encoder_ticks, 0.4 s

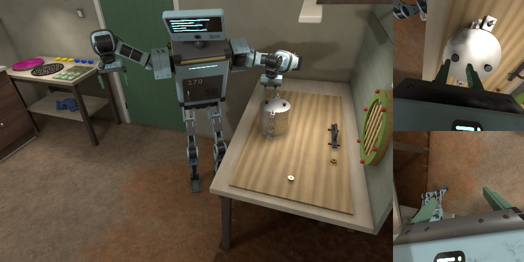R joints 23 122 17 94 124 -102 13, 379 -485 428, 0 0 -100, 0 -100 0, 110. L joints 88 73 -46 128 -83 109 30, 366 345 237, 0 -2 -100, 41 91 -2, 38. Torso joints 436. Base. Camera 1635 -206 973, -81 7 -58, 14 99 -7
2313,3439,2245,3123,3462,888,2199,110,3045,2874,1529,3506,1103,3290,2385,38,436,0,0,2048

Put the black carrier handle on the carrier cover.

2313,3439,2245,3123,3463,888,2199,110,3020,2933,1545,3376,1089,3240,2577,34,436,0,0,2048
